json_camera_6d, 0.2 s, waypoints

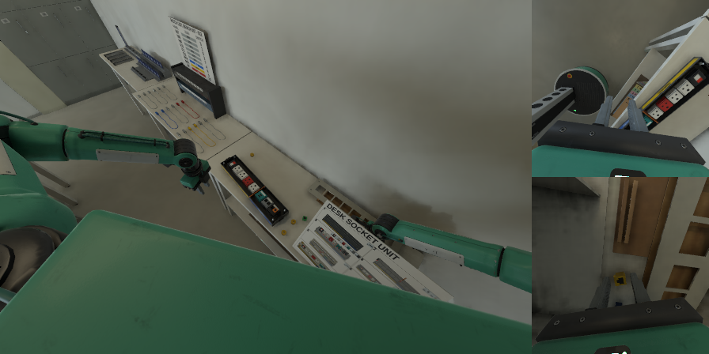R 431 297 803, 0 58 82, 46 -73 51, 36. L -254 45 727, 0 57 82, 37 -76 53, 29. Base. Head 14 55. Camera 857, 0 -57 -82
{"right": {"position": [0.431, 0.297, 0.803], "rotation": [-0.889, -0.372, 0.267, 0.458, -0.728, 0.511], "gripper": 0.036}, "left": {"position": [-0.254, 0.045, 0.727], "rotation": [-0.931, -0.297, 0.213, 0.365, -0.764, 0.532], "gripper": 0.029}, "base": [0.000, 0.000, 0.000], "head": [0.246, 0.962]}

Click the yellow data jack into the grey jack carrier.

{"right": {"position": [0.431, 0.297, 0.803], "rotation": [-0.889, -0.372, 0.267, 0.458, -0.728, 0.510], "gripper": 0.000}, "left": {"position": [-0.254, 0.045, 0.727], "rotation": [-0.931, -0.297, 0.213, 0.365, -0.764, 0.532], "gripper": 0.029}, "base": [0.000, 0.000, 0.000], "head": [0.245, 0.961]}
